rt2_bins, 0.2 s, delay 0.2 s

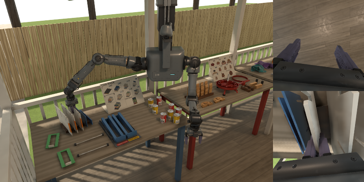R 232 -813 940, -2 2 -100, 64 -77 -2, 10. L 524 169 821, 0 0 -100, -5 100 0, 94. Base. Camera 1739 -209 1872, -90 -3 -44, -1 100 -4

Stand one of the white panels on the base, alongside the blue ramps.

0 122 136 128 128 128 128 255 128 128 128 128 128 128 0 128 128 128
